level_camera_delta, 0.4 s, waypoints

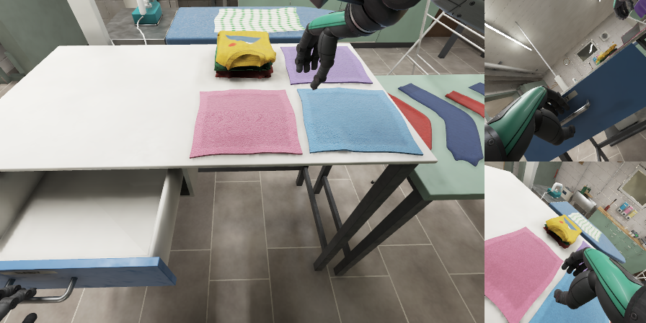R 135 243 438, -10 99 6, -26 -8 96, 43, tips 15 18 124, 21 76 125, 4 75 126, -13 76 122, -28 78 110. L -352 442 61, -3 64 76, 1 77 -64, 31, tips 15 -24 124, 21 -70 126, 4 -70 125, -13 -70 122, -27 -72 109. Base. Head 0 42. Camera 1283, 0 76 65, 100 0 0

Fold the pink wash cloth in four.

R500500500500500500501t500500500i500500500m500500500l500500500 L399401512515483502501t500500500i500500500m500500500r500499500l500500500
